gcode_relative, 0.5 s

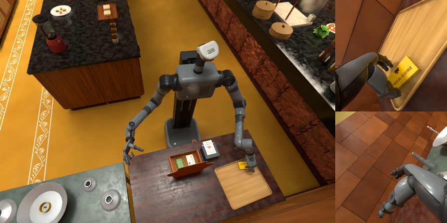R 504 -490 270, 77 62 15, 62 -78 7, 96, tips 17 -13 122, 29 106 123, 6 107 125, -13 40 67. L 612 367 42, 1 34 -94, -100 4 0, 68, tips 16 -5 124, 27 -89 125, 6 -89 125, -13 -40 67. Base. Camera 882 -341 1419, -52 9 -85, 13 99 2

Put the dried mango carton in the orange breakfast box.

T2 G91 G1 X0.2 Y2.2 Z-15.3 A0.0 B0.0 C0.0 S61.6
T2 M100 (thumb) -0.1 -5.3 0.0
T2 M100 (index) -0.8 6.6 0.0
T2 M100 (middle) 0.0 6.2 0.0
